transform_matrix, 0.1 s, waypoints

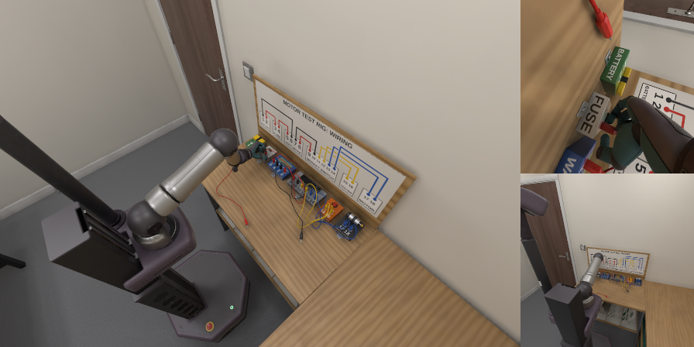R 699 181 866, 73 -51 -45, 54 84 -8, 11, tips 18 28 107, 18 64 108, 7 44 67, -10 42 58, -22 40 54. Base. Camera 174 -523 1862, 33 50 -80, 78 -62 -7
matrix: -0.414 0.540 0.732 0.699 0.182 0.838 -0.515 0.181 -0.892 -0.080 -0.446 0.866; gripper: 0.011; thumb: 0.018 0.028 0.107; index: 0.018 0.064 0.108; middle: 0.007 0.044 0.067; ring: -0.010 0.042 0.058; little: -0.022 0.040 0.054
base: 0.000 0.000 0.000

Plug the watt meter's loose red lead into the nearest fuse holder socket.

matrix: -0.418 0.541 0.730 0.696 0.197 0.838 -0.509 0.184 -0.887 -0.069 -0.456 0.866; thumb: 0.017 0.029 0.106; index: 0.017 0.064 0.108; middle: 0.007 0.044 0.074; ring: -0.010 0.041 0.061; little: -0.022 0.040 0.057
